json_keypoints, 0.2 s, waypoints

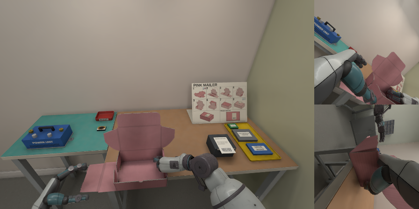R 665 56 36, 69 30 -66, -32 94 9, 5, tips 19 47 151, 30 72 154, 6 73 154. L 465 372 102, 57 -81 -15, -82 -54 -17, 109, tips 21 7 153, 30 -123 154, 6 -122 155. Base. Head 9 32. Camera 190 14 686, 84 14 -53, 16 -99 0
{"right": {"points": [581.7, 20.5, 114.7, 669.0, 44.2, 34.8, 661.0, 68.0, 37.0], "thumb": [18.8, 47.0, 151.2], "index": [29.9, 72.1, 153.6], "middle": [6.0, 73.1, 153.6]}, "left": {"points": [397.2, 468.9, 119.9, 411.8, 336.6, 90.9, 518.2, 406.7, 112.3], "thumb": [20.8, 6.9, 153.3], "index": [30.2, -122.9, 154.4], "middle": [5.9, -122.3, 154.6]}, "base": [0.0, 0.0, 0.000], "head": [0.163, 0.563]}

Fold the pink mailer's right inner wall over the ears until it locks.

{"right": {"points": [581.4, 20.2, 101.7, 668.8, 46.8, 23.2, 662.2, 65.7, 24.8], "thumb": [22.6, 52.1, 150.0], "index": [29.9, 68.5, 152.5], "middle": [6.2, 71.8, 153.3]}, "left": {"points": [364.4, 481.9, 84.7, 399.4, 352.1, 59.1, 494.7, 440.2, 81.1], "thumb": [20.9, 8.4, 153.3], "index": [30.1, -123.8, 154.4], "middle": [6.0, -124.2, 154.5]}, "base": [0.0, -0.1, 0.000]}
